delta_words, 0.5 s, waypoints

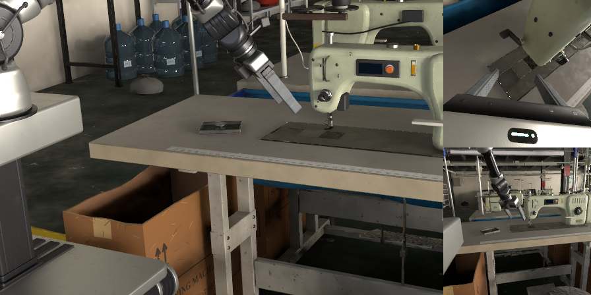R 137 452 1812, 57 80 17, 29 0 -96, 102. Camera 1299, -2 30 96, 100 6 0

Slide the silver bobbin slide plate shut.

R left 18 up 15 near 2 tipleft 1 open 26
